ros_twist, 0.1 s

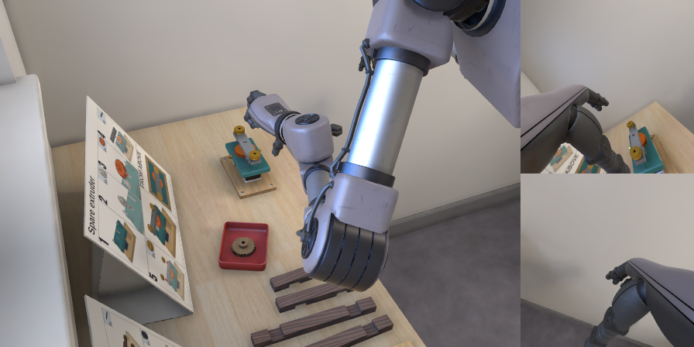R 636 -8 973, 0 0 -100, 100 0 0, 96, tips 15 -12 123, 26 105 124, 5 106 125, -16 106 122, -40 102 103. L 336 362 1061, 52 16 -84, -80 -23 -55, 96, tips 15 12 123, 26 -105 124, 5 -106 125, -11 -40 66, -27 -38 59. Base. Camera -570 559 1720, 75 -15 -65, -20 -98 0

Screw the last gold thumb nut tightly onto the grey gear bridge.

right_twist: {linear: {x: 0.000, y: 0.000, z: 0.000}, angular: {x: 0.00, y: 0.00, z: 0.00}}
right_gripper: {position: 0.096}
right_thumb: {thumb_x: 0.000, thumb_y: 0.000, thumb_z: 0.000}
right_index: {index_x: 0.000, index_y: 0.000, index_z: 0.000}
right_middle: {middle_x: 0.000, middle_y: 0.000, middle_z: 0.000}
right_ring: {ring_x: 0.000, ring_y: 0.000, ring_z: 0.000}
right_little: {little_x: 0.000, little_y: 0.000, little_z: 0.000}
left_twist: {linear: {x: -0.053, y: -0.032, z: 0.047}, angular: {x: 0.05, y: -0.28, z: 0.34}}
left_gripper: {position: 0.096}
left_thumb: {thumb_x: 0.000, thumb_y: 0.000, thumb_z: 0.000}
left_index: {index_x: 0.000, index_y: 0.000, index_z: 0.000}
left_middle: {middle_x: 0.000, middle_y: 0.000, middle_z: 0.000}
left_ring: {ring_x: 0.000, ring_y: 0.000, ring_z: 0.000}
left_little: {little_x: 0.000, little_y: 0.000, little_z: 0.000}
cmd_vel: {linear: {x: 0.000, y: 0.000}, angular: {z: 0.00}}
